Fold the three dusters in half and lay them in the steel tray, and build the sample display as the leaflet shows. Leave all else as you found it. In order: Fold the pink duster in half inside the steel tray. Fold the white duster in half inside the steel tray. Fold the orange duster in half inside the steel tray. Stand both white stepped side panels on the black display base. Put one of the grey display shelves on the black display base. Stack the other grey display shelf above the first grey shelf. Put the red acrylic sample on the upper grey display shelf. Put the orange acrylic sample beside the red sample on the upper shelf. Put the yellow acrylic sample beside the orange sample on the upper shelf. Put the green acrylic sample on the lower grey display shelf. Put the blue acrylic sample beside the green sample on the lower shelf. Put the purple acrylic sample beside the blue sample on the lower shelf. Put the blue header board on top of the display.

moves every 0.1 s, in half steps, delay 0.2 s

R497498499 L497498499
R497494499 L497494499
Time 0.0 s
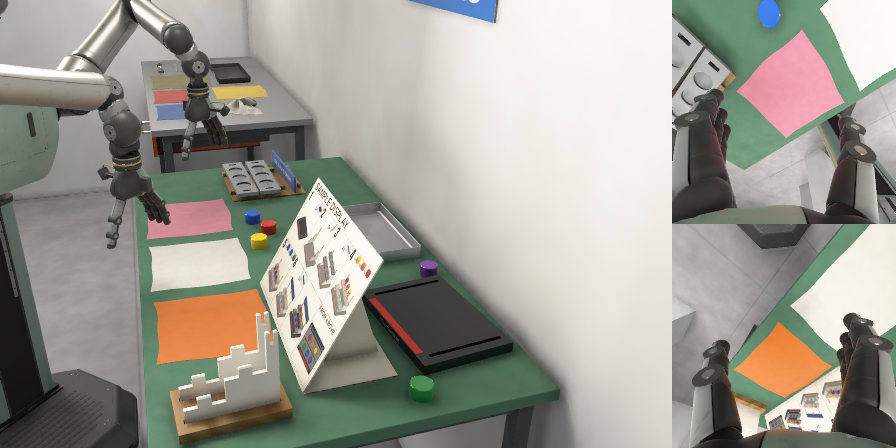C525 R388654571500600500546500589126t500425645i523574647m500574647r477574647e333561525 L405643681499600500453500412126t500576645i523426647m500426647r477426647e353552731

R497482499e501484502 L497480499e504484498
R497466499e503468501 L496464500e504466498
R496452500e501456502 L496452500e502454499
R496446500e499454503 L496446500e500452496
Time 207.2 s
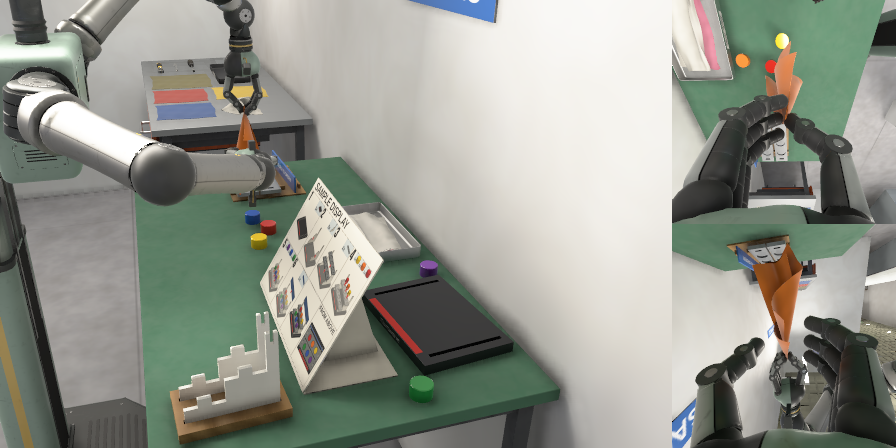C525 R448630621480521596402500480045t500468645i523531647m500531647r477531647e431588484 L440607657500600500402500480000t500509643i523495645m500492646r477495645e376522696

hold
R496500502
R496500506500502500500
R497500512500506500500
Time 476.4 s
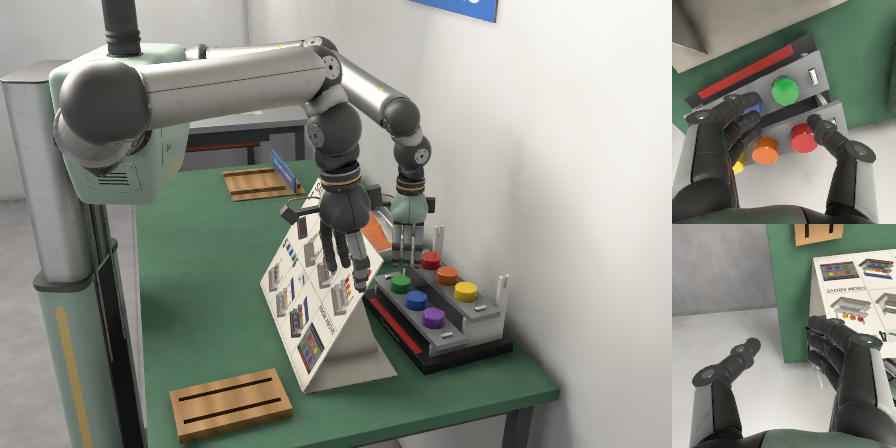C525 R507620464513599504472500596055t500463645i523535647m500536647r477535646e433545427 L539660553500600500512500599054t500536645i523465647m500465646r477465647e489566605

hold
hold
hold
hold
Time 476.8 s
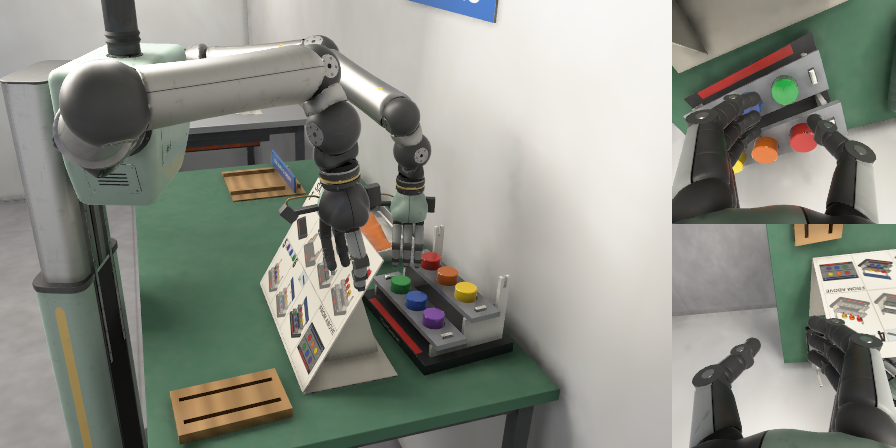C525 R507619466513599504471500596055t500463645i523535647m500536647r477535646e433545428 L539660555500600500512500599054t500536645i523465647m500465646r477465647e489565606

L493498514500502500500t500499500i500501500m500501500r500501500
L489498534500506500500t500496500i500504500m500504500r500505500
L483498554500510500500t500492500i500508500m500508500r500508500
L479500569500514500500t500489500i500511500m500510500r500511500
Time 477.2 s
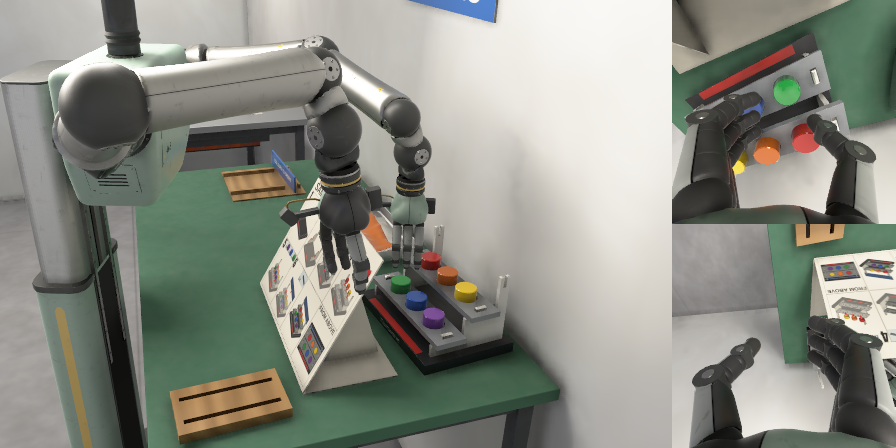C525 R507620464513599504472500596055t500463645i523535647m500536647r477535646e433545427 L539660554500600500512500599054t500536645i523465647m500465646r477465647e489565606

L474502587500518500500t500494500i500505500m500506500r500506500
L470502597500520500500t500495500i500505500m500505500r500505500
L468502603500522500500t500499500i500501500m500501500r500501500e487486601
L468502603498522501500t500496499i500503499m500502499r500503499e481484592
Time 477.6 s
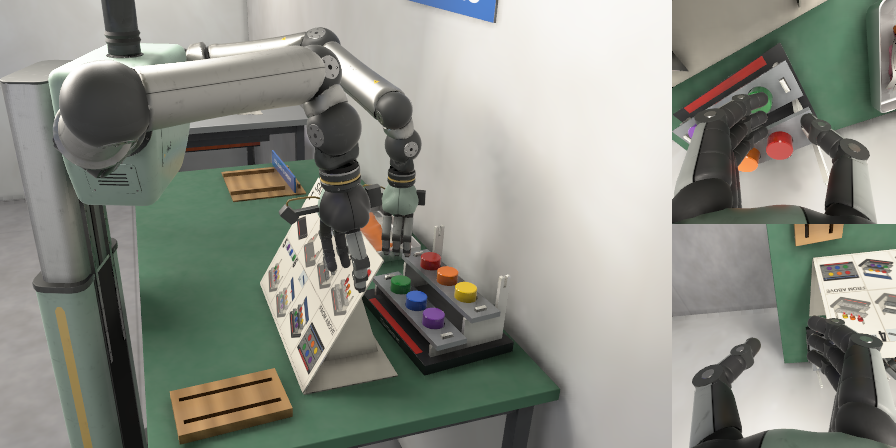C525 R507620465513599504471500596055t500463645i523535647m500536647r477535646e433545427 L535661569500600501522499598037t500528645i523474647m500473646r477475647e490563622

L469502605500522500500t500499500i500501500m500501500r500501500e476486588
L466502604501522502500t500499500r500501500e472488583
L465504602501522502500t500495499i500503500m500503500r500503499
L464508600500522500500t500500501i500501500m500501500r500501500
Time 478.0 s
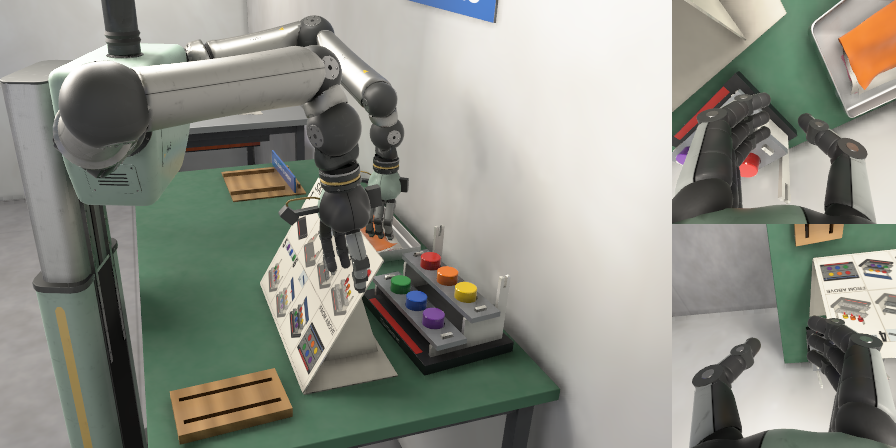C525 R507620465513599504471500596055t500463645i523535647m500536647r477535646e433545427 L528661591501600500538500592032t500526644i523476646m500476646r477477646e485559644

L462510601500522500500t500499500r500501500
L460512600500522500500t500495499i500503500m500503500r500503500
L457514599501522502500t500500501i500500501m500501500r500499500
L457514599503524501500t500501500e449518572
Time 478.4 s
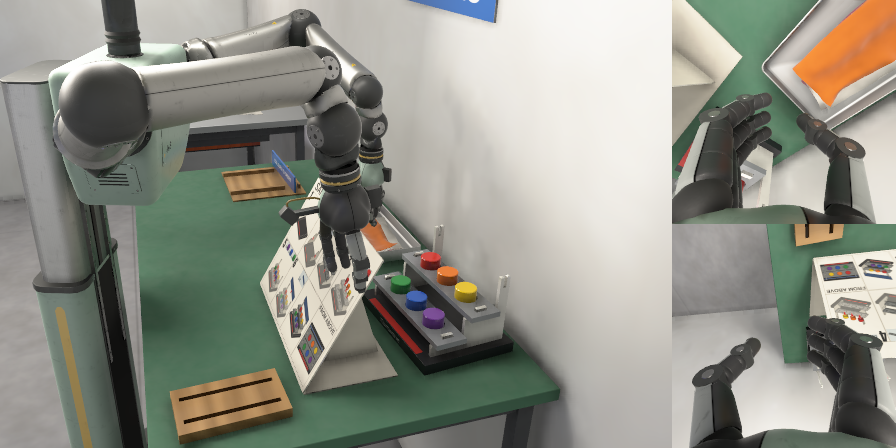C525 R507620465513599504471500596055t500463645i523535647m500536647r477535646e433545427 L520663612501600500553500585029t500524645i523478646m500477646r477478646e476558663

L456514597502524499500t500502501i500499500
L456516595500522500500
L457516594500522500500e436532562
L456514597500524500500e429534561
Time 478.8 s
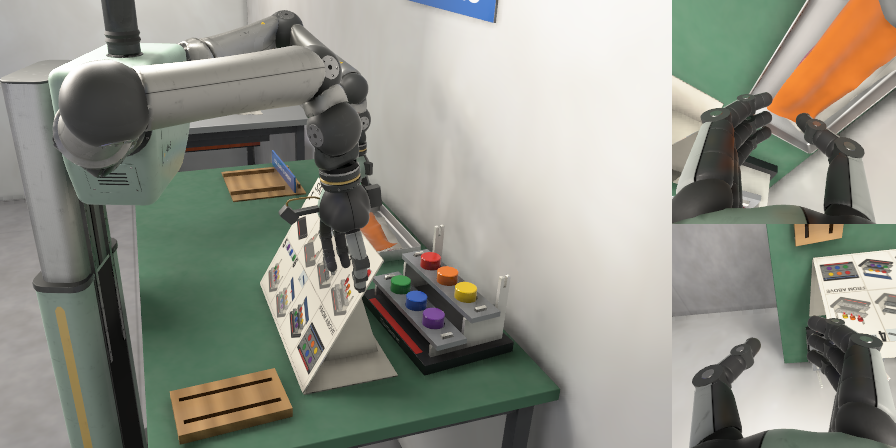C525 R507620465513599504471500596055t500463645i523535647m500536647r477535646e433545427 L511666633500600500567500574028t500524645i523478647m500478646r477478646e464561680

L456512597501522502500
L455512598503520501500
L453508594502518499500
L453506594500518500500
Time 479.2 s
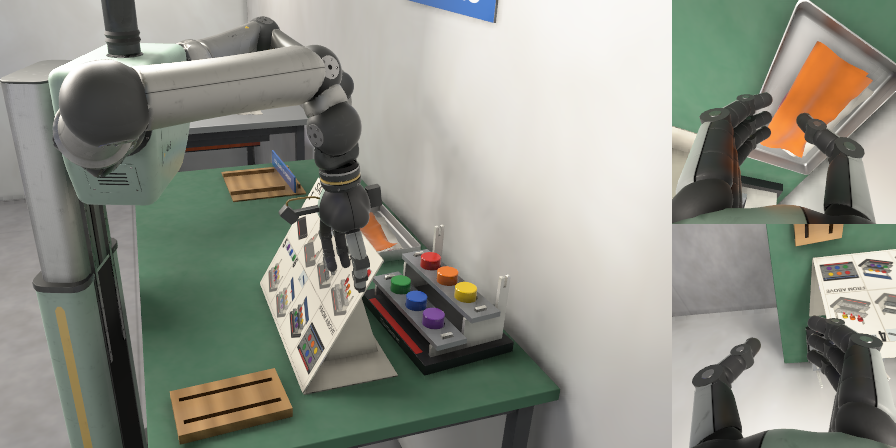C525 R507620465513599504471500596055t500463645i523535647m500536647r477535646e433545427 L503669651500600499578500563028t500524645i523478647m500478646r477477646e448567694

L451504595500516500500
L452502597502514499500
L452500592502514499500
L451500595503514501500
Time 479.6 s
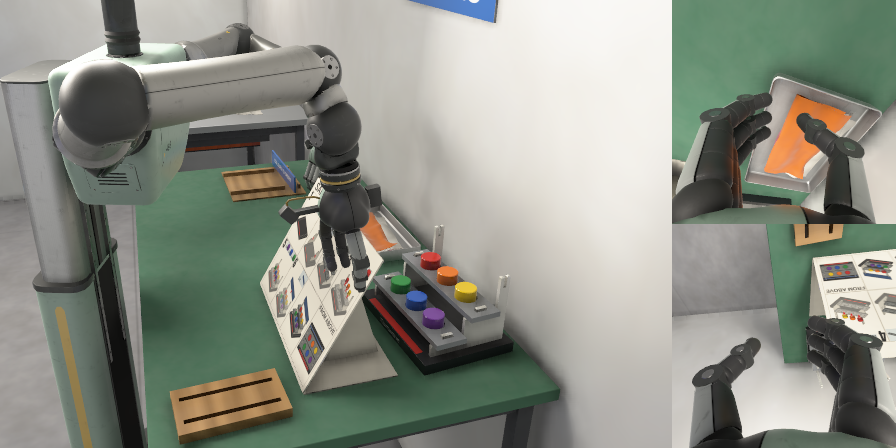C525 R507620465513599504471500596055t500463645i523535647m500536647r477535646e433545427 L492672675500600499586500551028t500524645i523478647m500478646r477477646e429573702

L451500595501514502500
L452502592500514500500
L454502591502512499500e452514505
L455500589503510501500e464506503
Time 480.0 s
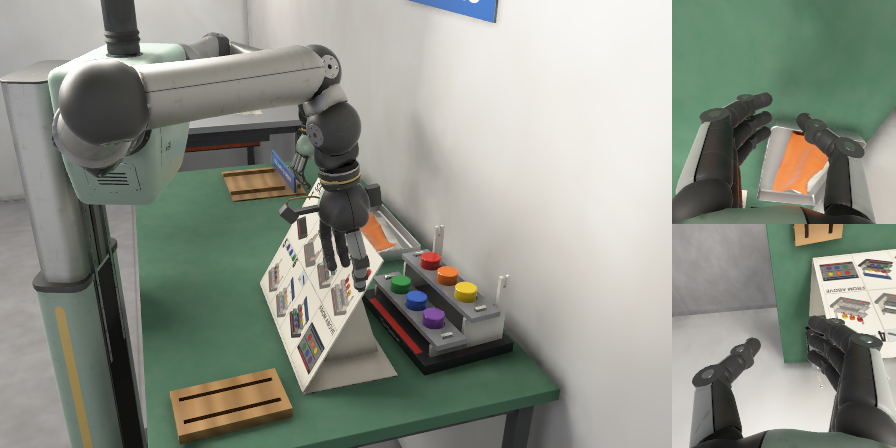C525 R507619466513599504471500596055t500463645i523535647m500536647r477535646e433545428 L483672693500600500591500542028t500524645i523478647m500478646r477477646e413580706

L458500587503508501500e475500503
L463500583e481496502
L468498583e489496501
L469498580e496500500
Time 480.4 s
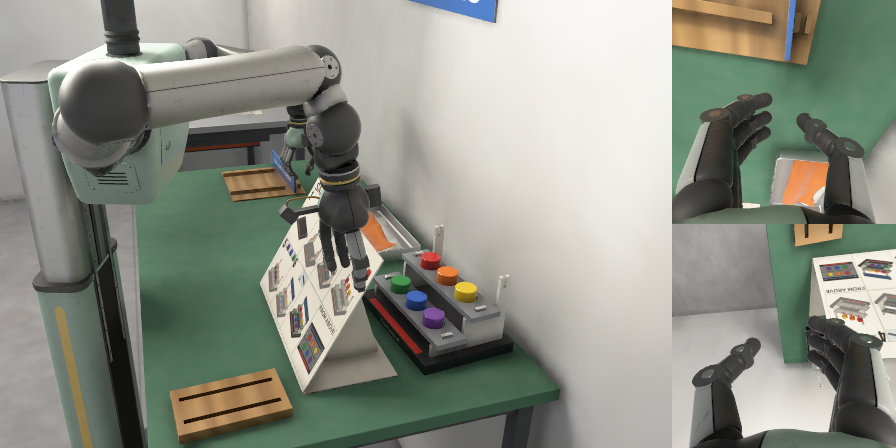C525 R507620466513599504471500596055t500463645i523535647m500536647r477535646e433545428 L473673713500600499594500534028t500524645i523478647m500478646r477477646e403582706

L469498580e503496503
L469498580
L469500580
L469500580
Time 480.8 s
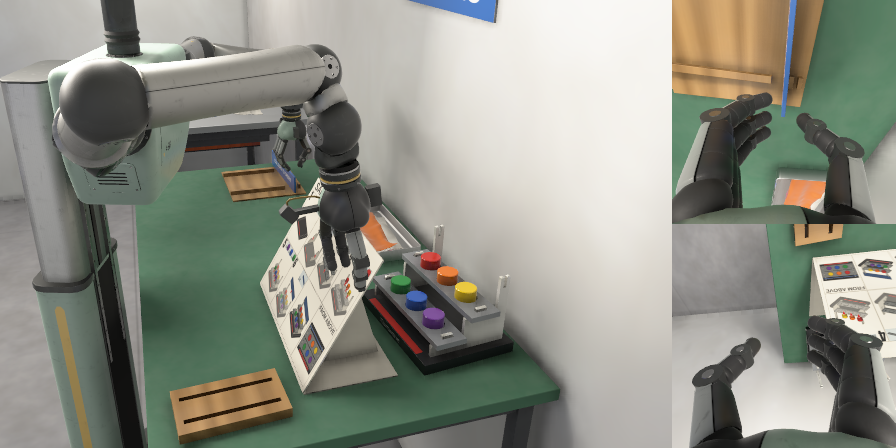C525 R507619466513599504471500596055t500463645i523535647m500536647r477535646e433545428 L466673733500600500594500534028t500524645i523478647m500478646r477477646e401582706

L471500575
L475500566
L478502554
L483502541
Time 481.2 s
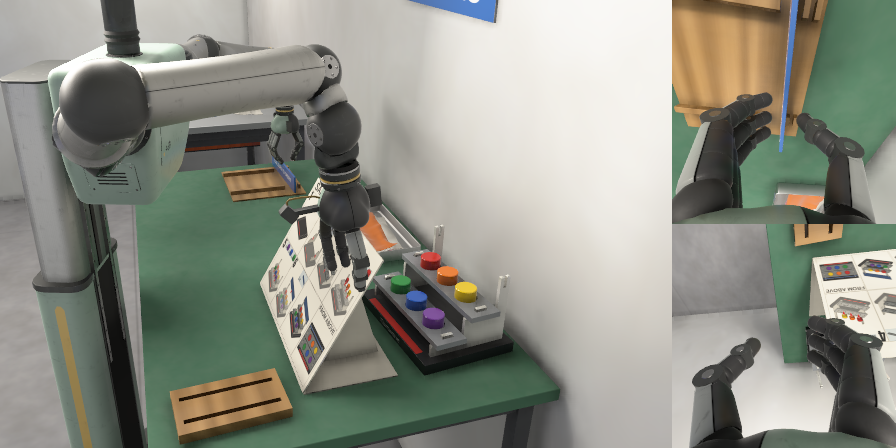C525 R507619466513599504471500596055t500463645i523535647m500536647r477535646e433545428 L459673751500600500594500534028t500524645i523478647m500478646r477477646e406581706

L489502525
L495500513
L495500504
hold
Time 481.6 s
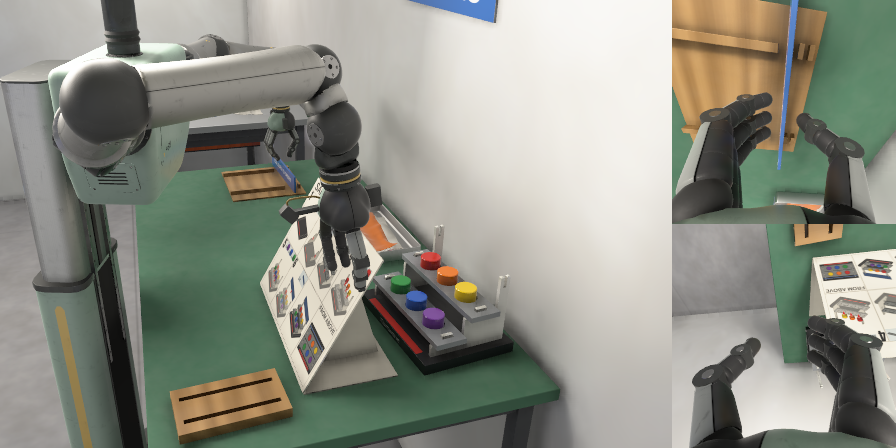C525 R507620466513599504471500596055t500463645i523535647m500536647r477535646e433545428 L456674760500600500594500534028t500524645i523478647m500478646r477477646e412580706

hold
L499496498
L499498498t500498500i500502500m500501500r500501500
L499504498i500501500m500499500r500501500
L498512496t500495499i500502500m500502500r500502500
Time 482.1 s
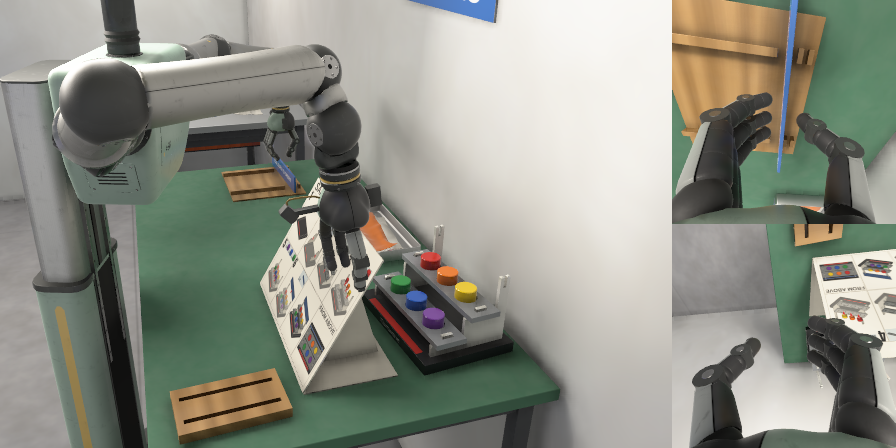C525 R507619466513599504471500596055t500463645i523535647m500536647r477535646e433545428 L456675762500600500594500534028t500524645i523478647m500478646r477477646e413581706

L498522496t500498500m500501500r500501500
L499526498m500500501
L499528498t500494498i500503499m500502499r500503499
L497526499t500500501i500501500m500501500r500501500
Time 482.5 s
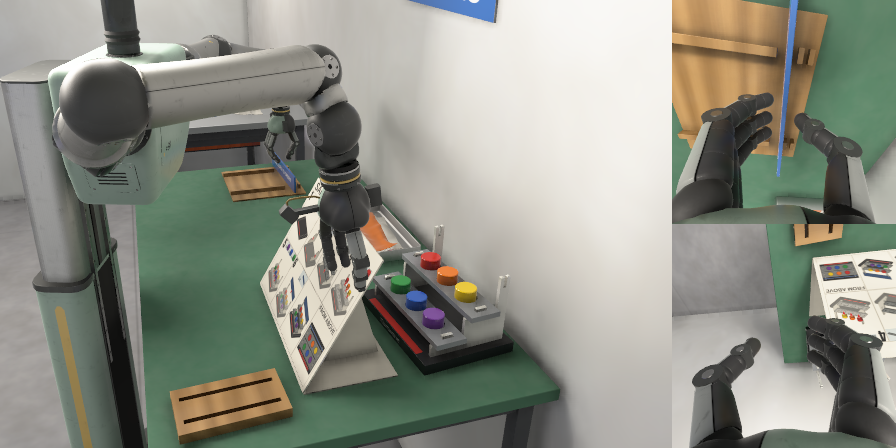C525 R507620466513599504471500596055t500463645i523535647m500536647r477535646e433545428 L456677761500600500594500534025t500521645i523479647m500479646r477479646e414581706

L499520498t500501500m500502500r500502500
L497512499
hold
L497500497500502500500
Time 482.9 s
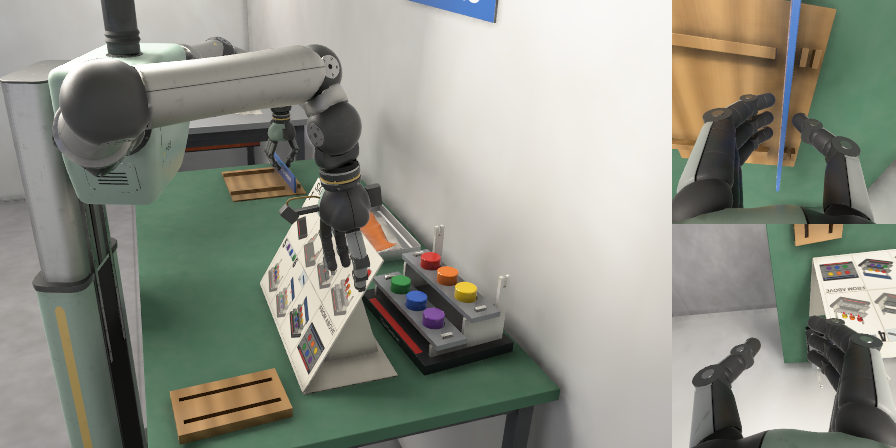C525 R507620466513599504471500596055t500463645i523535647m500536647r477535646e433545428 L456684761500600500594500534022t500520645i523481646m500480646r477480646e416582705

L499498498
hold
hold
hold
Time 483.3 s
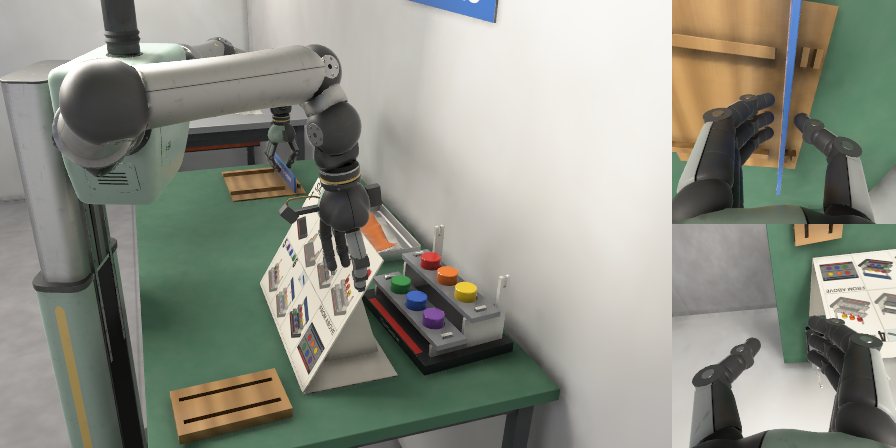C525 R507619466513599504471500596055t500463645i523535647m500536647r477535646e433545428 L456685761500600500594500533023t500521645i523481647m500481647r477481646e416582705

hold
L498496496
L499496494
hold
hold
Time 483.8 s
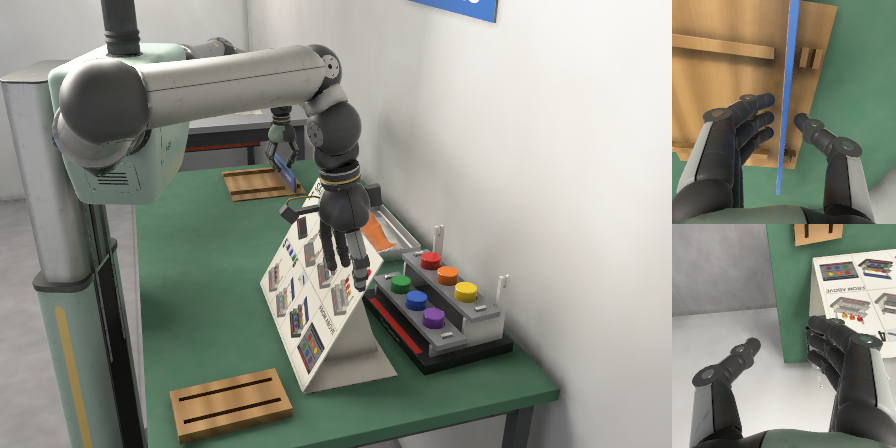C525 R507619466513599504471500596055t500463645i523535647m500536647r477535646e433545428 L456685761500600500594500533023t500521645i523481647m500481647r477481646e416582705

hold
Lt500496500i500504500m500504500r500503500
Lt500495500i500505500m500505500r500504500
Li500505500m500505500r500504500
Lt500495500i500505500m500505500r500504500
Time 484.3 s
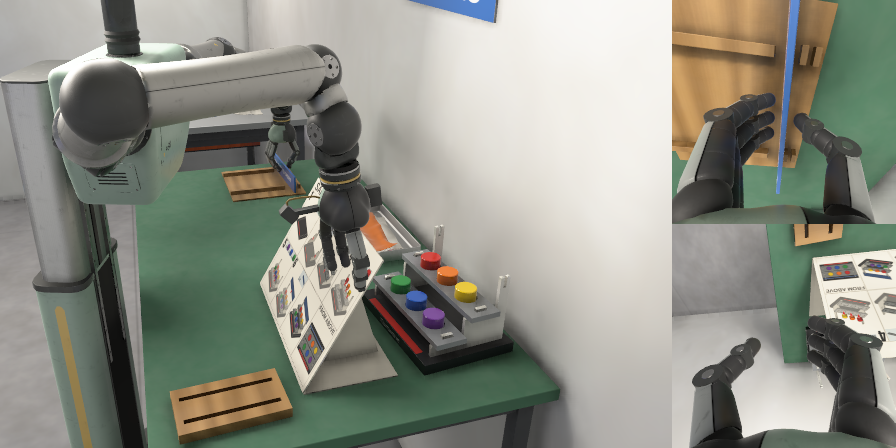C525 R507620466513599504471500596055t500463645i523535647m500536647r477535646e433545428 L456685761500600500594500533020t500520645i523482647m500482647r477482646e416582705

Lt500495500i500505500m500505500r500504500
Lt500495500i500505500m500505500r500504500
Lt500495500i500505500m500505500r500504500
Lt500495500i500505500m500505500r500504500
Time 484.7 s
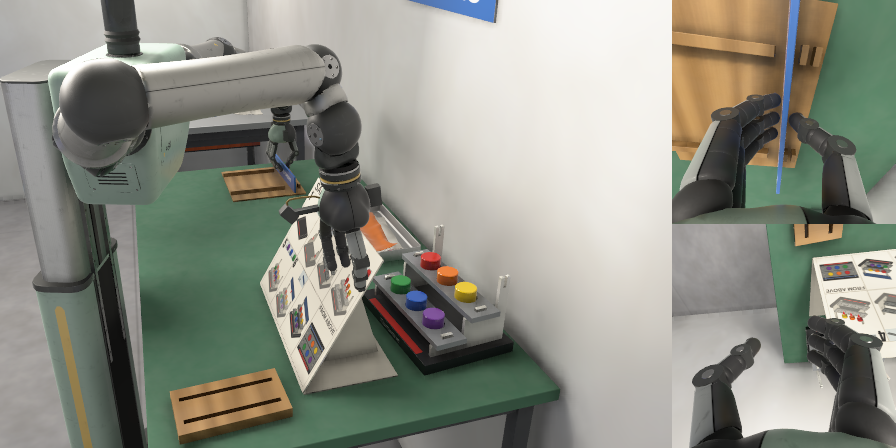C525 R507620466513599504471500596055t500463645i523535647m500536647r477535646e433545428 L456685761500600500594500533008t500514645i523488647m500488647r477487646e416582705

Lt500500501i500505500m500505500r500504500
Lt500501500i500500499m500500499r500504501
Lr500505500
Lt500496498i500502499m500502499r500500499
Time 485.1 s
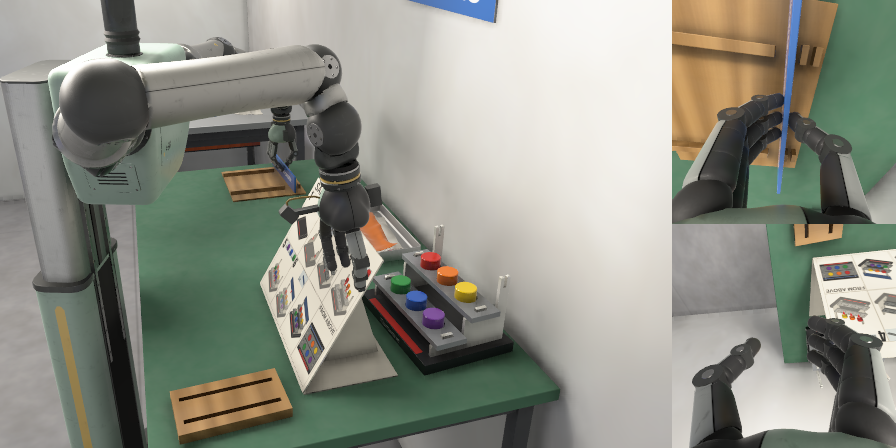C525 R507620466513599504471500596055t500463645i523535647m500536647r477535646e433545428 L456684761500600500594500533003t500513646i523492647m500492647r477491647e416582705

Lt500488495i500507498m500507498r500503497
Lt500482492i500510497m500510497r500506496
Lt500480490i500512496m500511496r500510496
Lm500511495
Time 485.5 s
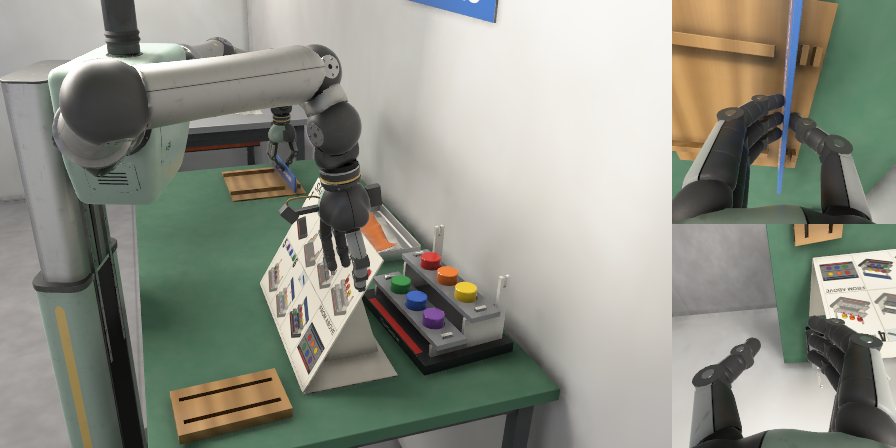C525 R507620466513599504471500596055t500463645i523535647m500536647r477535646e433545428 L456685761500600500594500533002t500512645i523492646m500492646r477492646e416582705

Li500511495
hold
Lm500511495
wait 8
L498492496
L498486496
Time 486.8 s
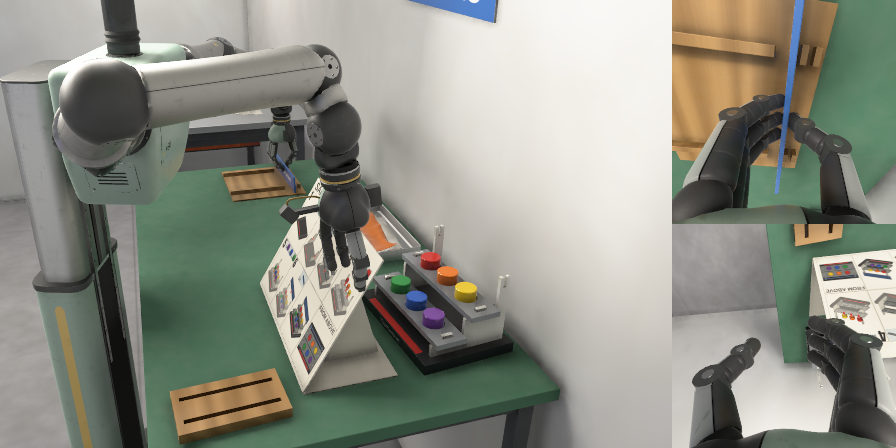C525 R507619466513599504471500596055t500463645i523535647m500536647r477535646e433545428 L456685761500600500594500533000t500511645i523493647m500493647r477492646e416582705

L497478497
L497470497t500482492i500511495m500512495r500509496
L498462496
L499460494
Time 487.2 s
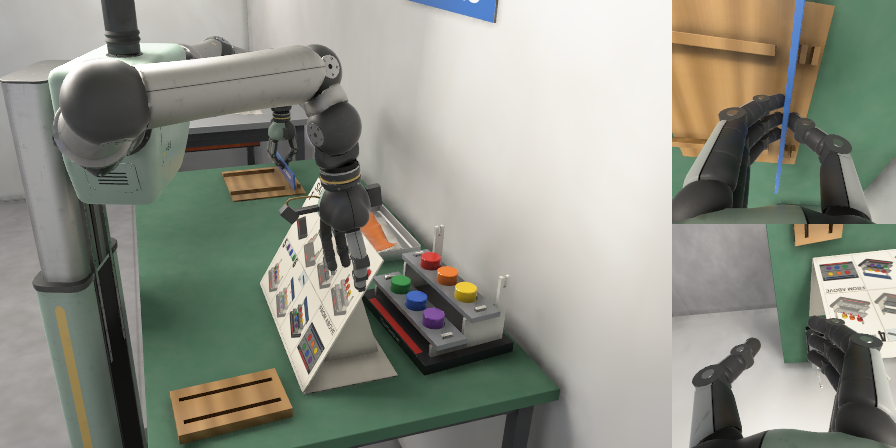C525 R507620466513599504471500596055t500463645i523535647m500536647r477535646e433545428 L456682761500600500594500533000t500511645i523493647m500493647r477492646e415582705

L505464482
L510470469
L513478452
L518486439
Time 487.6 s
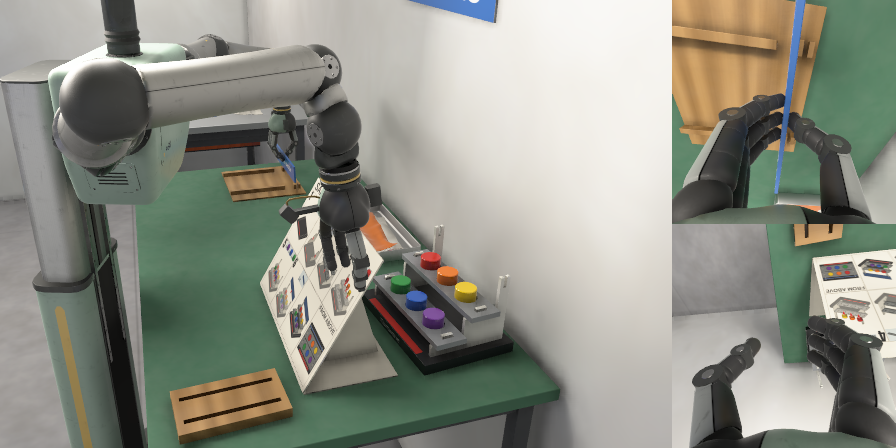C525 R507619466513599504471500596055t500463645i523535647m500536647r477535646e433545428 L457674758500600500594500533000t500511645i523493647m500493647r477492646e411580706

L525488429
L527492424
L529494419e488508497
L530494416
